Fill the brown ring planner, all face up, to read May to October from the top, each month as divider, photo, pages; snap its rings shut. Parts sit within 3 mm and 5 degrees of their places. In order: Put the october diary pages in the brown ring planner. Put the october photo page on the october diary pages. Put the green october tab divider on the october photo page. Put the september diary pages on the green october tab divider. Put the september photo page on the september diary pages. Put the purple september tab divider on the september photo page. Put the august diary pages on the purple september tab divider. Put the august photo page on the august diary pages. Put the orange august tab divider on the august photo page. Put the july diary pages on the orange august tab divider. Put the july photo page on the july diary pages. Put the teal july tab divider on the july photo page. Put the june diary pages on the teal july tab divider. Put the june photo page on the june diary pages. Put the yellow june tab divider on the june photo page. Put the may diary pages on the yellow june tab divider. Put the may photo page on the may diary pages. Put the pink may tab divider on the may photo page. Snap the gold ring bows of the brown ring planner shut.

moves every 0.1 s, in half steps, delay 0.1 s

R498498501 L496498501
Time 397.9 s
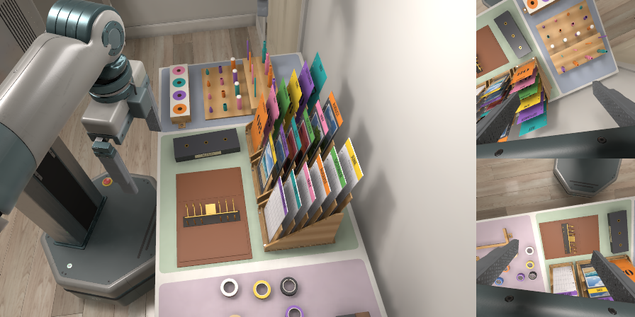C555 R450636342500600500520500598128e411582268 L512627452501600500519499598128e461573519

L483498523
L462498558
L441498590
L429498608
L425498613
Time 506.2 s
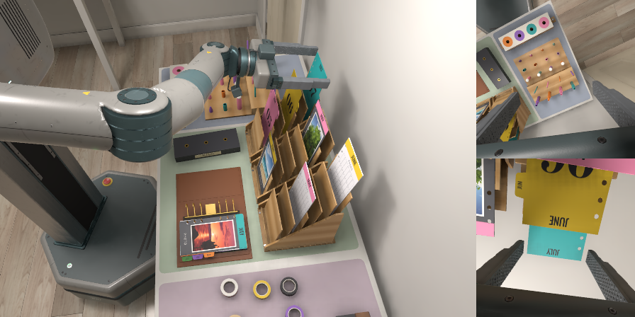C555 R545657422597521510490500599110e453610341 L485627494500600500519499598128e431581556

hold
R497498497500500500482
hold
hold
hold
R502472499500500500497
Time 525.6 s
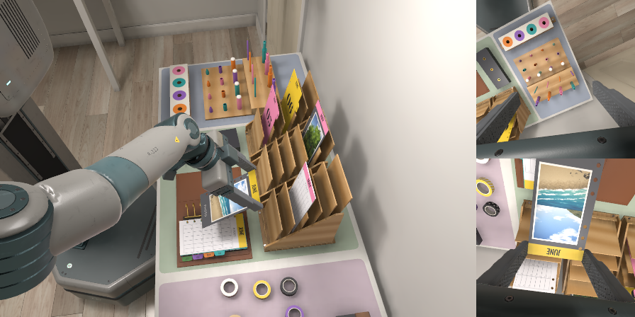C555 R499692353547588505490500599094e431590286 L485627493500600500519499598128e430581556

R464578460496500549500
R466582466496500549500
R469580469496500547500
R473574478495500543500
R479562485495500536500
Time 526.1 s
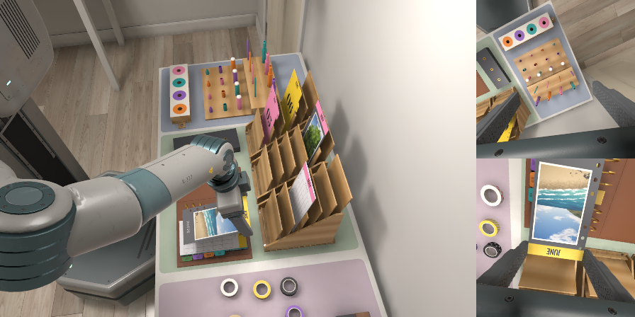C555 R493709345515599502490500600094e435598291 L485627493501600500519499598128e430581556

R485550491498500525500
R488540495500500515500
R493524498
R495512497
hold
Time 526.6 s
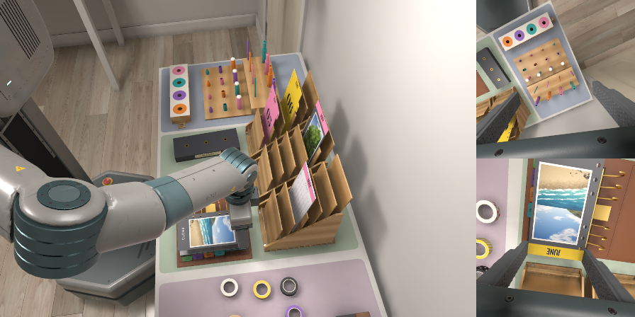C555 R491718343500600501490499600094e438605295 L485627493500600500519499598128e430581556

hold
hold
R498504499499500498500
R498510499
R498516499
R498520501e507512513
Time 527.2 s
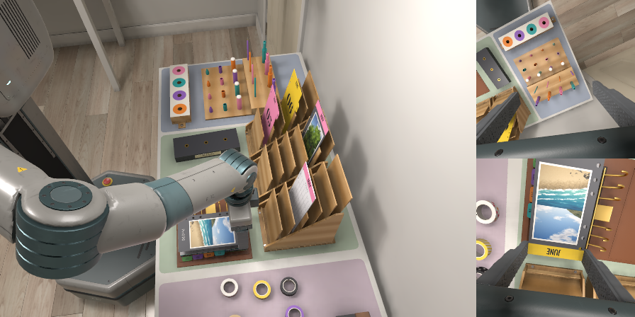C555 R491720343501600500490500599094e438606295 L485627494500600500519499598128e430581556

R498520501
R498520499
hold
hold
R498502499
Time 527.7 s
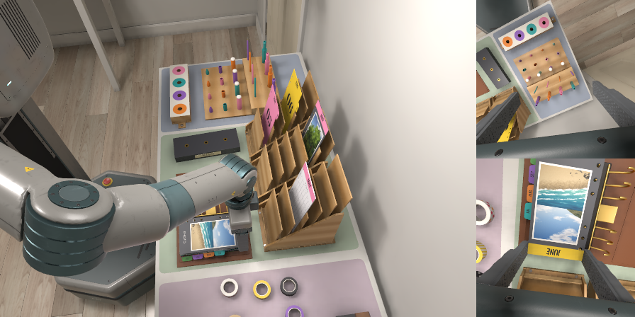C555 R491723344501600500490500599094e438607296 L485627494500600500519500598128e430581556

hold
hold
R498500499499500498516
hold
hold
hold
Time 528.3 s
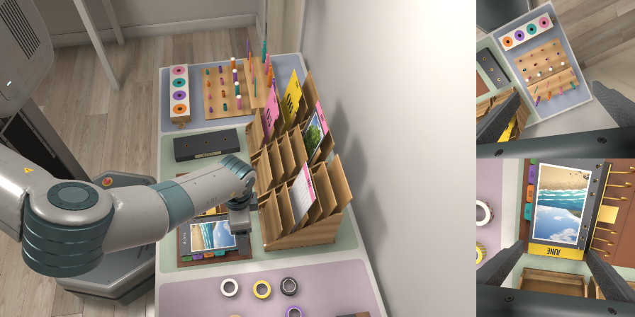C555 R491724343501600500490500599110e438607296 L485627493500600500519499598128e431581556

R502474506500500492500
R504434515502500477500e478472464
R509396533504500462500e468452450
R509378551506500453500
R512376569507500448500
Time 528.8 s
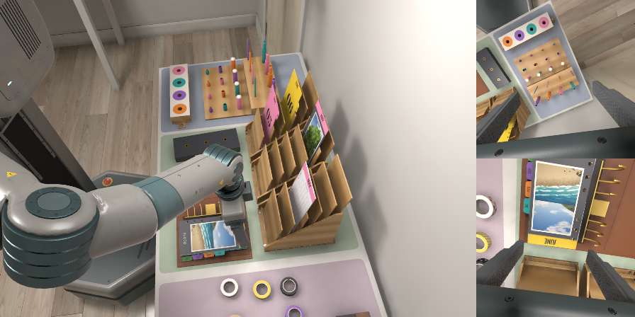C555 R492711348519598502490500600110e434600289 L485627493500600500519499598128e430581556

R512384584506500451500
R515390595506500451500
R517396603506500451500
R520402606507500448500e527496538
R521406610507500448500
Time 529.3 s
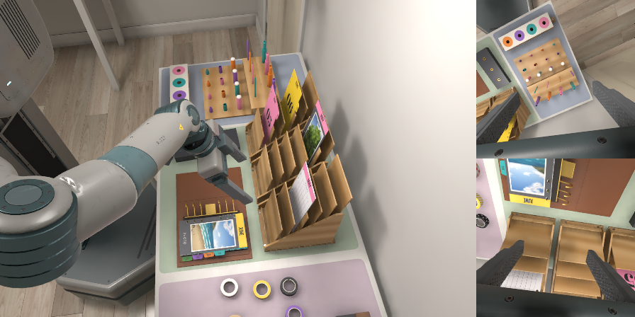C555 R496688367552585505490501600110e435595291 L485627494500600500519500598128e431581556

R524410614507500448500
R527416617507498448500
R534422619507498448500e548528589
R540428620505500449500e550532603 Le505504497
R549438622505500449500e548536611 Le505504497
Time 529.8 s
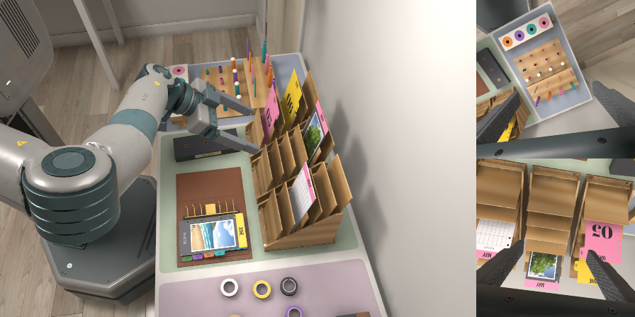C555 R503671392579561508490500599110e445599307 L485627493500600500519499598128e431581556

R559448621505500449500e543550615
R573464613507500448500e535558615
R585480602507500448500e526566607
R590500582505500455500e517568595
R588516559503498466500e510560576
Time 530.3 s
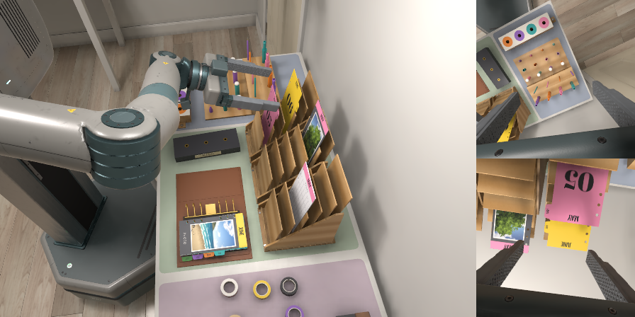C555 R518665415595530510490500600110e452610331 L485627494500600501519499598128e431581556

R576524536501498479500
R558526518
R539520506
R520512499
hold
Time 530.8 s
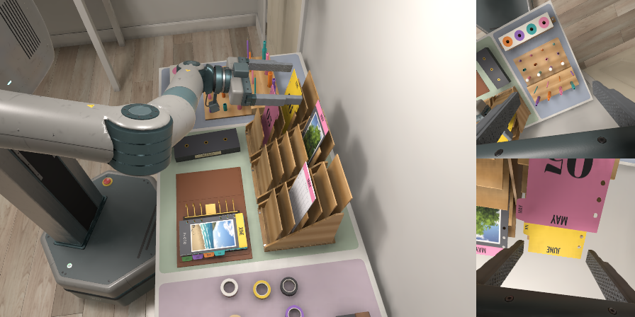C555 R531669420597521510489500599110e452617338 L485627493501600500519499598128e431581556

hold
hold
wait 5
R499496498502500499500
hold
R502496499501502498500
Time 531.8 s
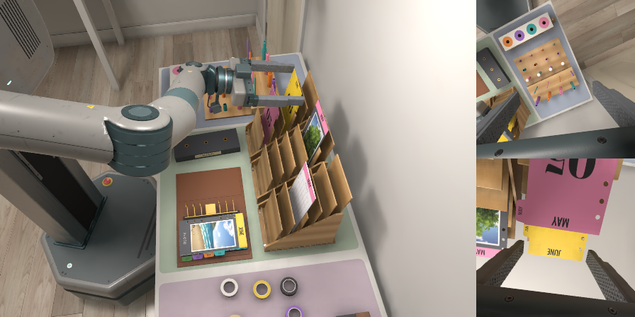C555 R531669420597521511489500599110e452617338 L485627494500600500519499598128e431581556

hold
hold
hold
hold
R495498497500498500482
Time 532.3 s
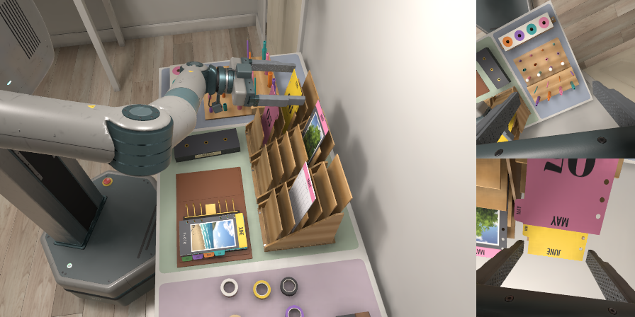C555 R532669420597520510490500600110e452618338 L485627494500600500519499598128e431581556

hold
hold
hold
R502472499e503482505
R508428500500502500497e506450498
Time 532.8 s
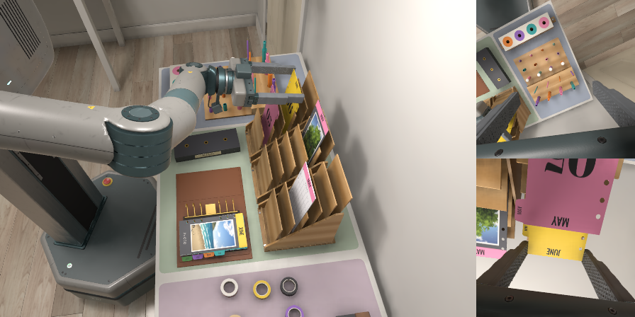C555 R531669420597520511489500599094e452617338 L485627494500600500519499598128e431581556

R515384500e507422496
R518362499e505406488
R517360493500500508500e502394483 Le503500497
R513366486499500519500e494380477
R499386465498500532500
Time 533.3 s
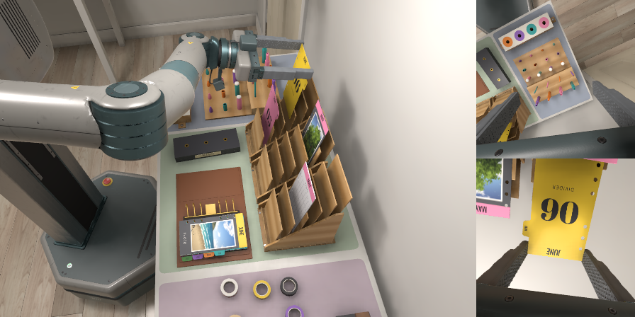C555 R535644420597524510490500600094e453598335 L485627494501600500519499598128e431581556

R481416435496500538500
R463458406496498540500e468416409
R450502389496498540500e463440400
R443540385496500540500e464468402
R441568387496500540500e466490412
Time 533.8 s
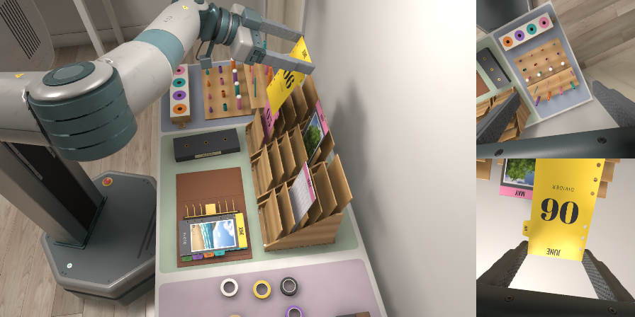C555 R529636402586550509490500599094e446580317 L485627493501600500519499598128e431581556

R441582396496500540500e465498416
R442588399496500540500
R441594404494500541500
R442594406495500543500
R442600408495500543500
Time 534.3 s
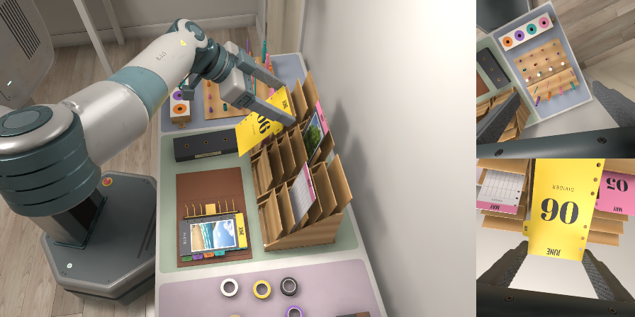C555 R517654382568573507489500599094e439581301 L485627494500600500519500598128e431581556

R443602410497502542500e478522454
R444604414496502540500e482524463
R444604415496502540500
R444606420494500541500
R444608422494500541500
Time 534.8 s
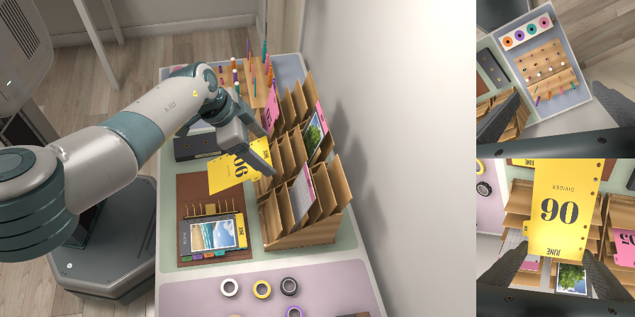C555 R506676364544590505490500600094e435587292 L485627494500600500519500598128e431581556

R445610426494500541500
R448612427496500540500e500552492
R451614432496500540500e504556499
R453618438496500540500e511564510
R459612449496500538500e515570519
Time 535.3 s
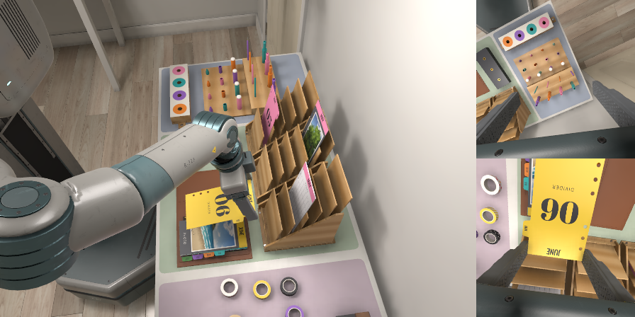C555 R496700349516599502490500600094e434597289 L485627493501600500519499598128e431581556

R466602459497500534500e517570524
R476584473498500523500e514560523
R485562483e508544516
R490542492499500504500
hold
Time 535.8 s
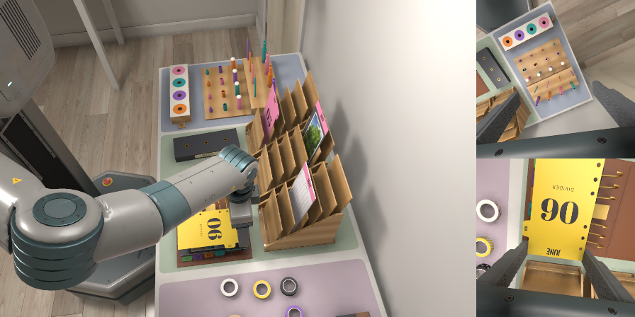C555 R491717343500600500490500600094e436608292 L485627493500600500519499598128e431581556

hold
hold
R499498498
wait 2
R498504499499500498500
R498512501
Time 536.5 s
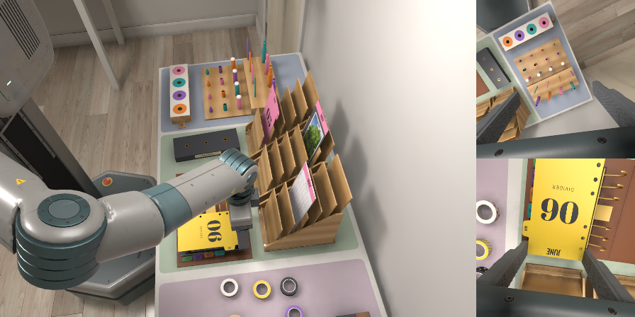C555 R491719343500600500490500600094e436609293 L485627493500600500519499598128e431581556

R498518501
R498520501
R498520499
R498518499
hold
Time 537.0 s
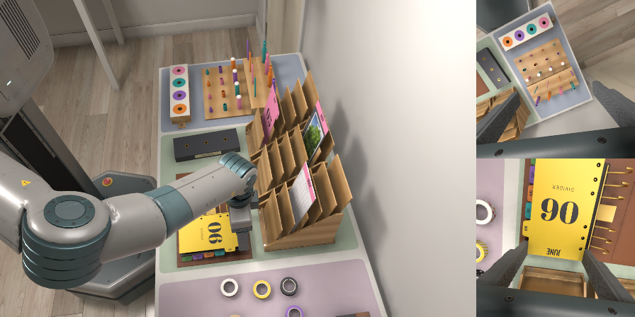C555 R491723344501600500490500600094e436612294 L485627494500600500519499598128e431581556

R498504499
hold
hold
R498502499501500498516
hold
hold
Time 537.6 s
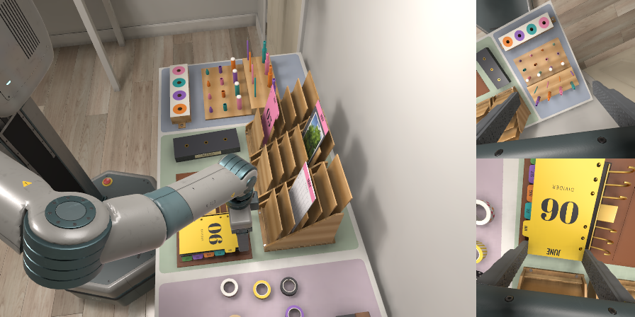C555 R491724344501600500490500600110e436613293 L485627494500600500519499598128e431581556

R499498498500500500500
R499492498499500498500
R504468499500500485500
R506440498502500468500e477454461
R510416499505500457500
